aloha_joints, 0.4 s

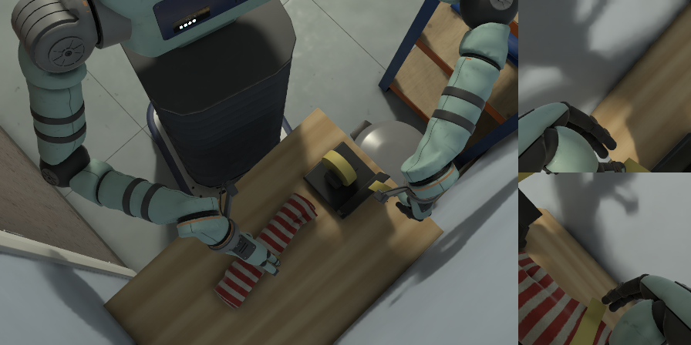R joints 17 26 -29 110 46 -78 43, 442 -110 85, 4 13 -99, 92 38 8, 74, tips 13 -4 105, 18 82 106, 4 83 105. L joints 68 49 -74 89 99 -90 97, 484 174 139, -46 -11 -88, -85 -22 47, 14, tips 13 -26 104, 18 -53 105, 4 -53 105. Torso joints 374. Base. Camera 533 -165 1335, -18 10 -98, 48 88 0
[1.188, 0.858, -1.292, 1.562, 1.721, -1.578, 1.692, 0.18, 0.013, -0.026, 0.104, 0.018, -0.053, 0.105, 0.004, -0.053, 0.105, 0.299, 0.460, -0.509, 1.917, 0.802, -1.369, 0.756, 0.92, 0.013, -0.004, 0.105, 0.018, 0.082, 0.106, 0.004, 0.083, 0.105, 0.374, 0.000, 0.000, 0.000]

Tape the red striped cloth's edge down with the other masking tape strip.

[1.188, 0.858, -1.292, 1.563, 1.720, -1.578, 1.693, 0.18, 0.013, -0.026, 0.104, 0.018, -0.053, 0.105, 0.004, -0.053, 0.105, 0.245, 0.474, -0.510, 1.977, 0.757, -1.319, 0.739, 0.86, 0.013, -0.001, 0.105, 0.018, 0.080, 0.106, 0.004, 0.079, 0.105, 0.374, 0.000, 0.000, 0.000]
